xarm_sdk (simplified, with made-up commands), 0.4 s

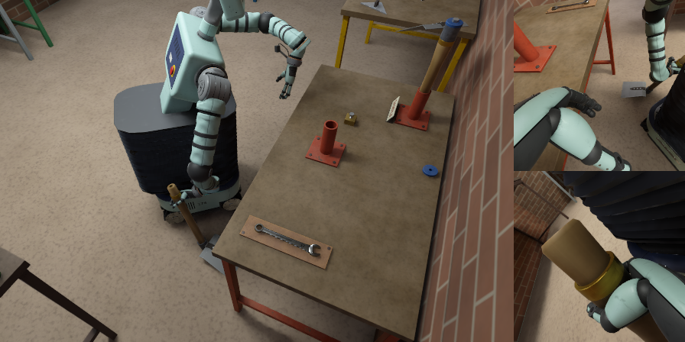R -124 -298 337, -80 -59 -11, -48 74 -48, 2, tips 12 31 100, 17 49 102, 1 43 103. L 448 -96 722, -40 31 -86, 8 95 30, 75, tips 13 5 105, 18 -83 105, 3 -83 106. Base. Camera 65 -1240 1657, 14 61 -78, 97 -26 -3
right.set_servo_cartesian([-123.7, -298.4, 336.9, -102.7, -60.4, 137.5])
right.set_gripper_position(22)
right.move_thumb(11.7, 31.3, 100.3)
right.move_index(17.4, 48.7, 101.7)
right.move_middle(1.2, 43.3, 103.1)
left.set_servo_cartesian([447.9, -96.3, 722.4, 160.9, -24.1, -176.8])
left.set_gripper_position(791)
left.move_thumb(13.1, 4.6, 104.6)
left.move_index(18.0, -82.9, 105.3)
left.move_middle(2.9, -83.1, 105.5)
base.move(0.0, 0.0, 0.0)

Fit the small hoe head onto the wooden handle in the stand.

right.set_servo_cartesian([-132.0, -309.4, 327.3, -103.9, -64.0, 138.8])
right.set_gripper_position(0)
right.move_thumb(21.7, 60.3, 85.3)
right.move_index(16.8, 40.6, 99.7)
right.move_middle(3.8, 34.0, 98.9)
left.set_servo_cartesian([447.9, -96.1, 722.3, 160.9, -24.1, -176.8])
left.move_middle(3.0, -83.3, 105.5)
base.move(-0.1, 0.0, 0.0)
